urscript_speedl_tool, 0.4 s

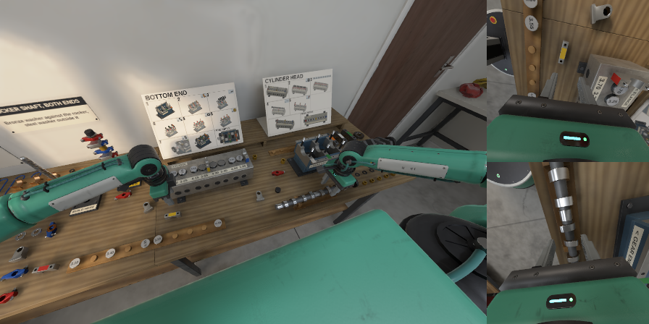R 366 599 374, 0 100 0, -31 0 95, 52. L -276 550 303, 0 100 1, -30 -1 95, 42. Base. Camera 1477, 0 76 65, 100 0 0

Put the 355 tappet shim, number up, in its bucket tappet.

speedl(in_tool([0.000, 0.000, 0.000, 0.00, 0.00, 0.00]), a=5) # right
rq_move(134) # right
speedl(in_tool([0.128, -0.169, 0.085, -0.01, 0.00, 0.00]), a=5) # left
rq_move(152) # left
set_base([0.000, 0.000, 0.000])
